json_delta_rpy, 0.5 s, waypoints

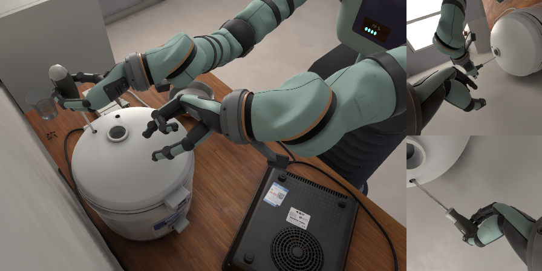R 760 -262 393, 46 -88 -11, 88 47 -8, 23, tips 12 20 104, 20 56 106, 5 56 105. L 723 -45 427, 85 -25 -47, 28 96 0, 15, tips 13 -20 104, 13 -59 105, 5 -37 62. Camera 834 185 778, -39 -45 -80, -76 65 1

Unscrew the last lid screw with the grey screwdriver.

{"right": {"position": {"x": -12.0, "y": -3.3, "z": -2.9}, "rotation": {"roll": 0.9, "pitch": -2.5, "yaw": 21.2}, "grip": 0.11, "thumb": {"thumb_x": 4.3, "thumb_y": 17.7, "thumb_z": -4.8}, "index": {"index_x": -0.9, "index_y": -9.6, "index_z": -3.0}, "middle": {"middle_x": -0.7, "middle_y": -8.2, "middle_z": -2.9}}, "left": {"position": {"x": 0.4, "y": -0.6, "z": -0.4}, "rotation": {"roll": 0.1, "pitch": 0.1, "yaw": 0.0}, "thumb": {"thumb_x": 0.1, "thumb_y": 0.0, "thumb_z": 0.0}, "index": {"index_x": -0.2, "index_y": -0.2, "index_z": 0.0}, "middle": {"middle_x": -0.1, "middle_y": 0.0, "middle_z": 0.3}}}
